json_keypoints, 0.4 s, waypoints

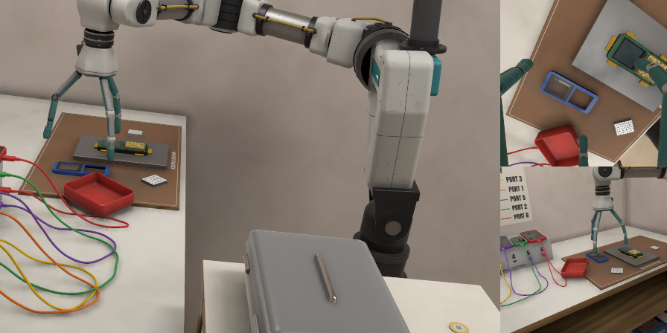R 647 -42 70, 0 0 -100, -99 -15 0, 171, tips 0 -92 200, 80 46 200, -80 46 200. Base. Camera 305 1325 597, 0 -93 -36, -99 -6 15
{"arm": {"points": [647.1, -41.8, 190.5, 741.6, -27.3, 70.5, 552.6, -56.7, 70.5], "thumb": [0.0, -91.6, 199.6], "index": [79.8, 46.1, 199.8], "middle": [-80.2, 46.0, 199.8]}, "base": [0.0, 0.0, 0.000]}

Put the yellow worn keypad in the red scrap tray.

{"arm": {"points": [627.2, -68.2, 189.3, 703.7, -55.9, 69.7, 551.9, -79.5, 68.9], "thumb": [0.0, -70.7, 199.6], "index": [62.2, 36.6, 199.8], "middle": [-62.7, 35.9, 199.8]}, "base": [-0.3, -0.4, 0.000]}
